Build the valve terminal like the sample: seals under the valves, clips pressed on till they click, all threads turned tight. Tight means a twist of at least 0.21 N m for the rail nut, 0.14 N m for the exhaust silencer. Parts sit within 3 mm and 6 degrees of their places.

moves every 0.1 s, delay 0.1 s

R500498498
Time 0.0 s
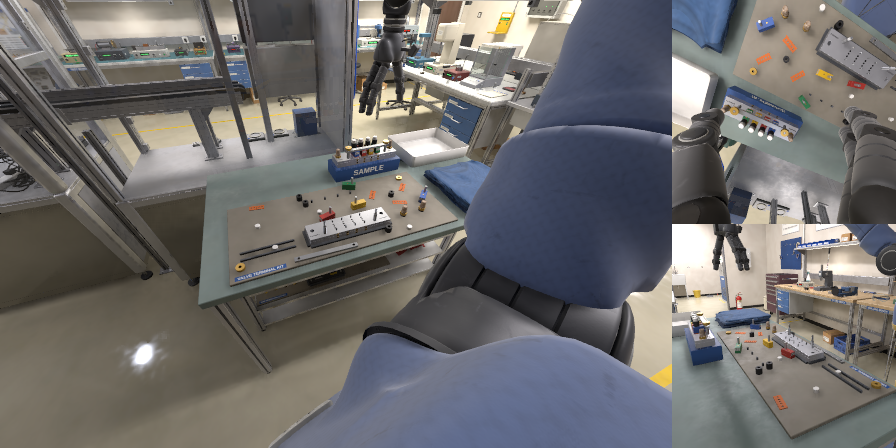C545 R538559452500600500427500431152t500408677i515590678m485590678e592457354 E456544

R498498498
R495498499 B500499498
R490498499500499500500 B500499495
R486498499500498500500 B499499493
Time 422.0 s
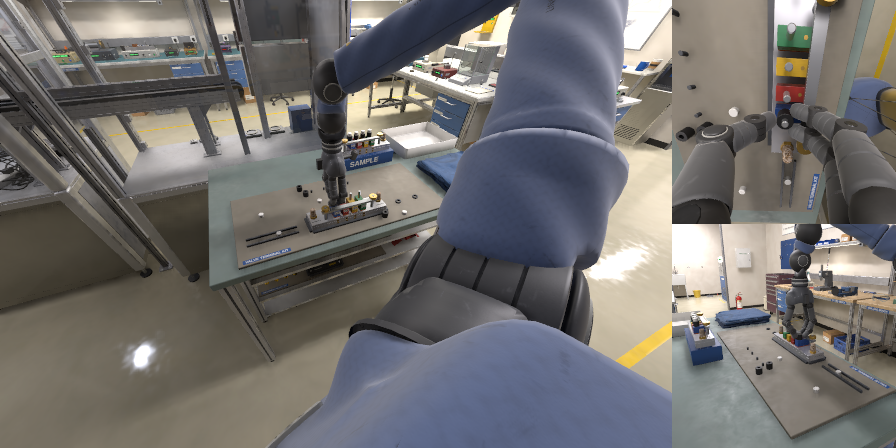C545 R496622404500600500537500407017t500478676i515518678m485517678e587481378 E452544

Ri500502500
Ri500502500
hold
Rm500501500
hold
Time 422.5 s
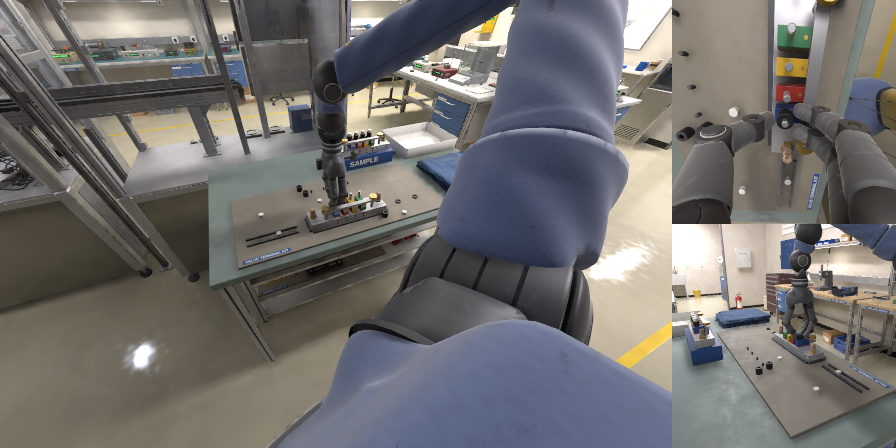C545 R496622404500600500537500407022t500477676i515521678m485521678e587481378 E452544

Rt500496500i500504500m500505500
R499491499t500495500i500505500m500505500
R498483500500501500500
R492474507500504500500
R484472516500509500500e485485497
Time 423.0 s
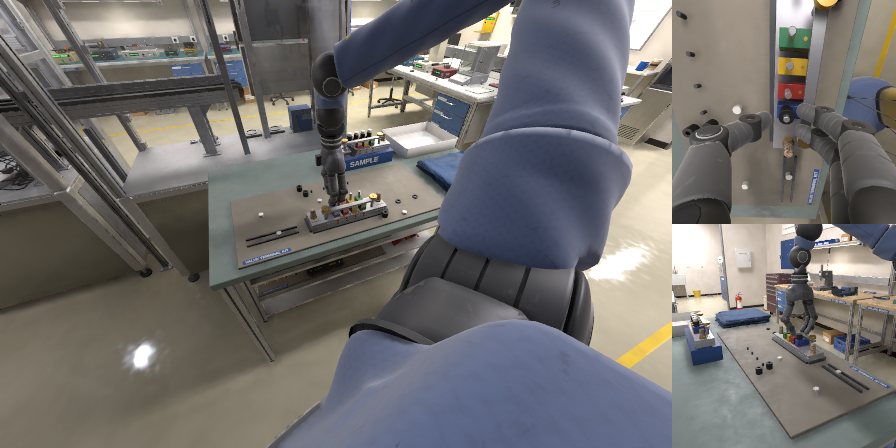C545 R496619404500600500536500407030t500473676i515526678m485526678e587479377 E452544

R474487527500513500500e466486505
R468508534500517500500e456498517
R465521538501518500500e455511525
R466523538501519500500
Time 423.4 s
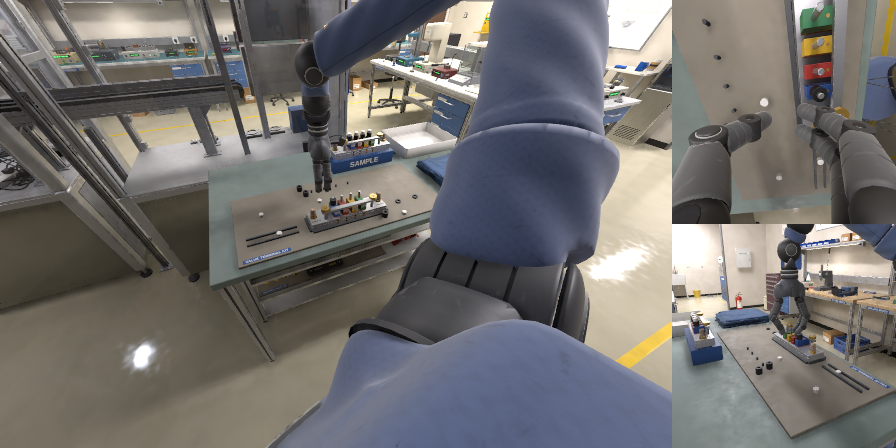C545 R484615417501600499516499401032t500472676i515526678m485526678e574474379 E452544

R468522536501518501500
R471520532501517501500
R477515524501513501500
R485509515501508501500
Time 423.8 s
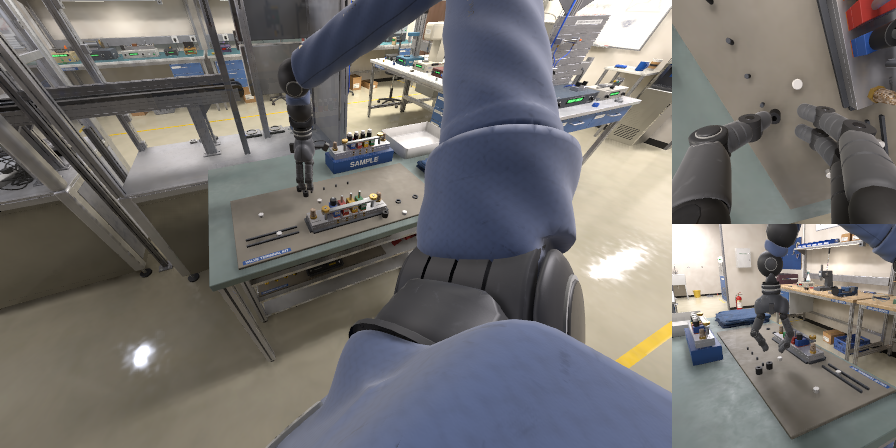C545 R471625432501600499490499400032t500472676i515526678m485526678e556480388 E452544

R494503506
R499500501501501501500
hold
hold
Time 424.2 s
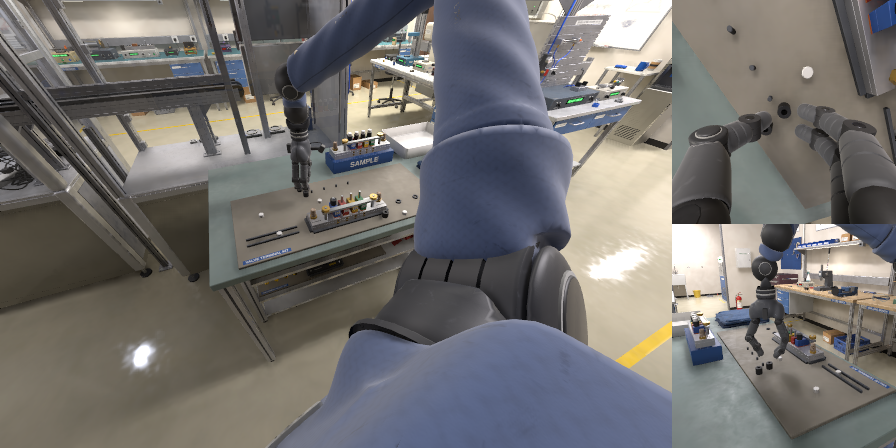C545 R468627435500600499485499401032t500472676i515526678m485526678e552483390 E452544

hold
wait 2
R499504499
R499511500
R499517500
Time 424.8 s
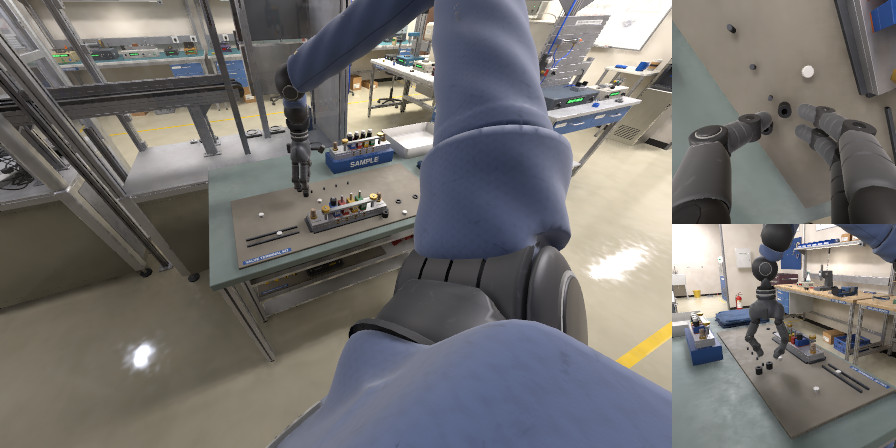C545 R468627435500600500485500401032t500472676i515526678m485526678e552483391 E452544

R500518500501499500500
R500514499
R500508499
R500503498
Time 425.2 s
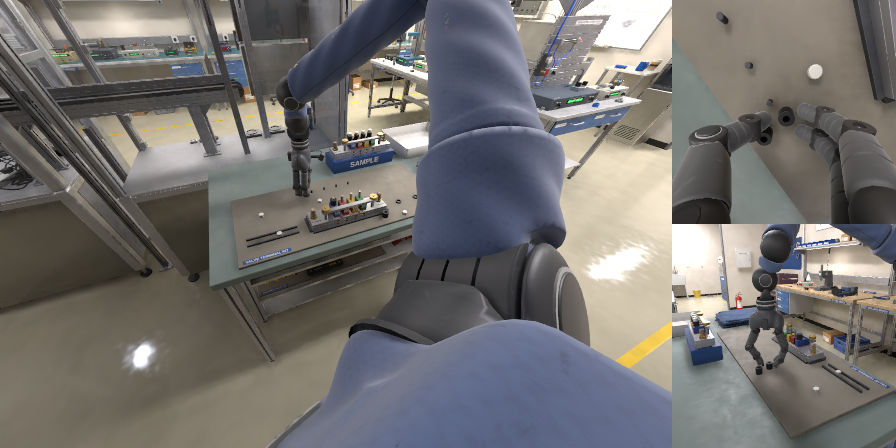C545 R468635436500600500486500401032t500472676i515526678m485526678e549487393 E452544

hold
hold
hold
Rt500505500i500495500m500495500
hold
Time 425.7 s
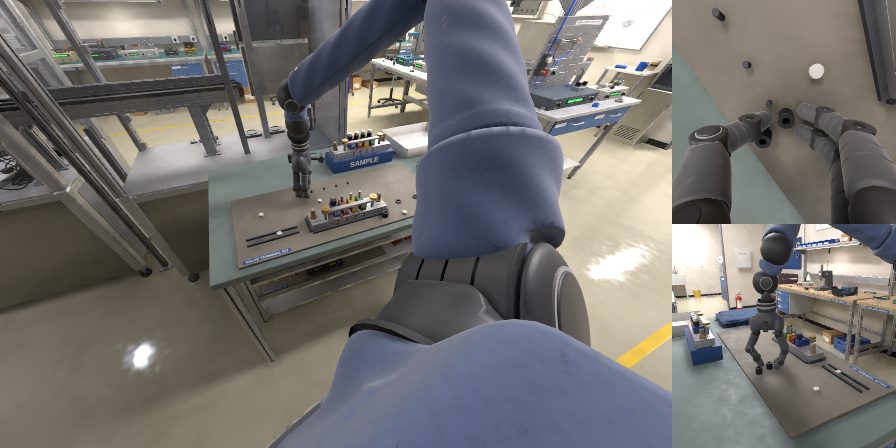C545 R468636436500600500486500401032t500472676i515526678m485526678e549488393 E452544

Ri500495500m500495500
Rt500504500i500495500m500495500
Rt500504500i500495500m500495500
Rt500504500i500495500m500495500
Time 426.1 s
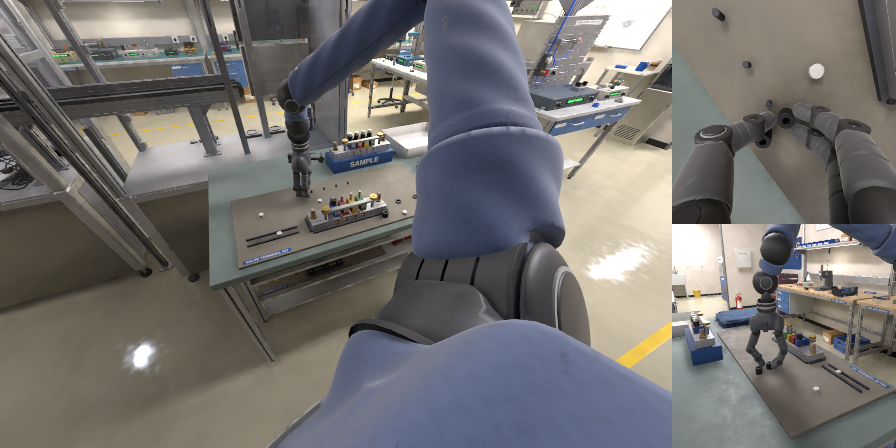C545 R468636436500600500486500401019t500478676i515520678m485520678e549488393 E452544

Rt500504500i500495500m500495500
Rt500504500i500495500m500495500
Rt500501500i500499500m500499500
Rt500503498i500497498m500498498
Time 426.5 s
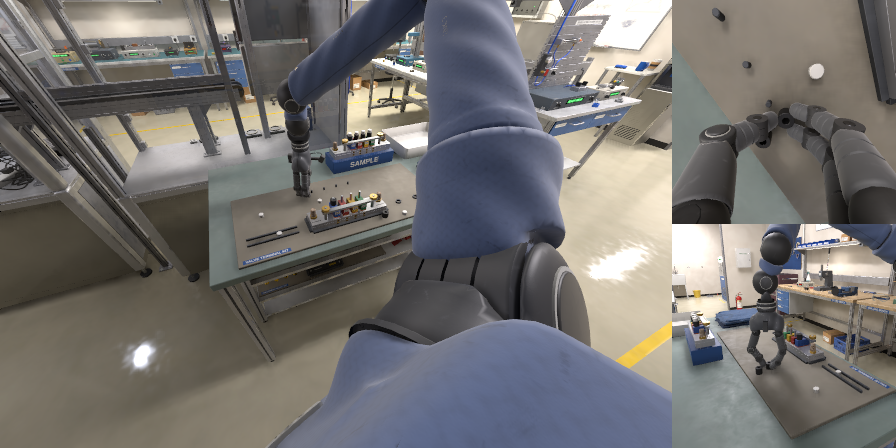C545 R468636436500600500486500401012t500481677i515516679m485515679e549488393 E452544

Rt500506497i500495497m500496497
Rm500496498
Rt500506498m500496499
hold
